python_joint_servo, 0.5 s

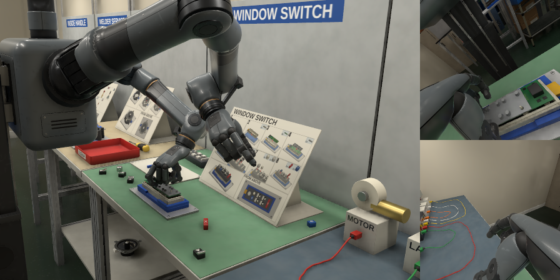R joints 115 84 -125 126 -105 106 24, 397 -377 245, 44 -46 -77, -71 -70 1, 45, tips 17 4 124, 27 88 125, 6 44 75, -13 40 66. L joints 80 31 -103 80 -51 74 58, 368 -15 58, -4 0 -100, 99 16 -4, 28, tips 17 -15 108, 27 -77 109, 6 -44 75, -13 -40 67. Torso joints 733. Base. Camera -178 -1046 521, 55 79 -26, 82 -57 2
right.servo_j([2.001, 1.469, -2.183, 2.198, -1.834, 1.855, 0.419])
right.gripper.move(0.045)
right.move_thumb(0.017, 0.004, 0.124)
right.move_index(0.027, 0.088, 0.125)
right.move_middle(0.006, 0.044, 0.075)
right.move_ring(-0.013, 0.040, 0.066)
left.servo_j([1.394, 0.537, -1.802, 1.402, -0.886, 1.290, 1.018])
left.gripper.move(0.028)
left.move_thumb(0.017, -0.015, 0.108)
left.move_index(0.027, -0.077, 0.109)
left.move_middle(0.006, -0.044, 0.075)
left.move_ring(-0.013, -0.040, 0.067)
torso.move(0.733)
base.move(0.000, 0.000, 0.000)

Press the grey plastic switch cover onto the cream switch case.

right.move_thumb(0.017, 0.005, 0.124)
right.move_ring(-0.013, 0.040, 0.067)
left.servo_j([1.432, 0.575, -1.778, 1.456, -0.872, 1.313, 1.049])
